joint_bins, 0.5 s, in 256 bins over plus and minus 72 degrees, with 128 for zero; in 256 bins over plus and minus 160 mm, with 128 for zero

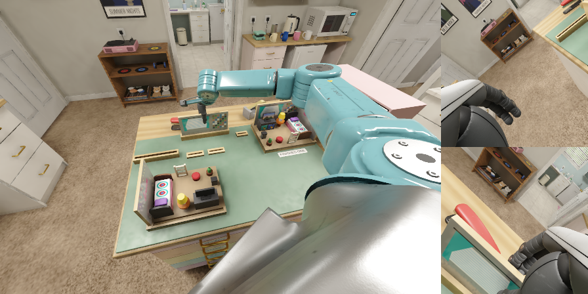R joints 87 57 -89 92 49 -70 74, 587 -377 112, 0 0 -100, 87 -50 0, 19, tips 15 29 125, 24 64 126, 7 64 126. L joints 115 85 -106 133 74 -58 33, 418 299 196, 0 -1 -100, -94 35 -1, 60, tips 15 -9 125, 24 -84 125, 7 -84 125. Torso joints 318. Base. Head -42 47. Camera 123 -53 534, 50 -46 -73, -67 -74 0

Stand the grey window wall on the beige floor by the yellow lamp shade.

128 128 128 128 128 128 128 14 128 134 128 128 122 128 128 123 128 128 128 128 128 128 128 128 158 128 128 128 128 128 128 128 128 128 128 128 128 128 128 128
